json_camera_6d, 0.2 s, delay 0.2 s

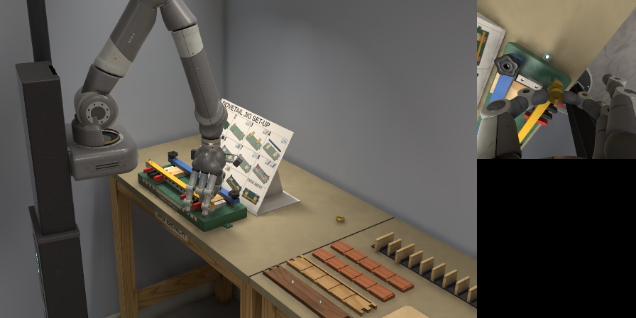R -90 122 2075, -3 93 37, -41 32 -85, 22, tips 0 -25 158, 30 93 177, 0 20 160, -30 93 177. Base. Camera 1053, 0 -91 -40
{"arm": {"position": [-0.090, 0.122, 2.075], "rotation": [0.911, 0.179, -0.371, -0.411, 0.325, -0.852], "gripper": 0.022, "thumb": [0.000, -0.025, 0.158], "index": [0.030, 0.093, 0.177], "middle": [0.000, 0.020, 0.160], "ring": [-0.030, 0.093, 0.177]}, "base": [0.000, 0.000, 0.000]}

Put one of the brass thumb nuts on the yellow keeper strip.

{"arm": {"position": [-0.090, 0.130, 2.078], "rotation": [0.911, 0.179, -0.371, -0.410, 0.325, -0.852], "gripper": 0.007, "thumb": [0.000, -0.018, 0.155], "index": [0.030, 0.093, 0.177], "middle": [0.000, 0.009, 0.155], "ring": [-0.030, 0.093, 0.176]}, "base": [0.000, 0.000, -0.001]}
